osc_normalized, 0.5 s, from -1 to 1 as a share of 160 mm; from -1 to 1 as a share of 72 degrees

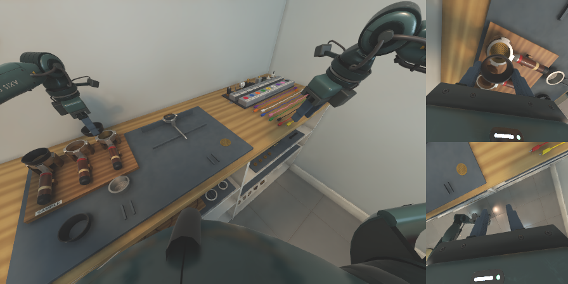R 418 -317 227, 28 9 -96, 30 -95 0, 39. L 584 374 131, 1 0 -100, -78 -63 -1, 66. Base. Camera 110 -11 457, 71 -10 -70, -14 -99 0

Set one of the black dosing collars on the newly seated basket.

[0.000, 0.000, 0.000, 0.000, 0.000, 0.000, 0.29, 0.059, -0.089, -0.147, -0.006, 0.004, -0.001, -0.03, 0.000, 0.000, 0.000]
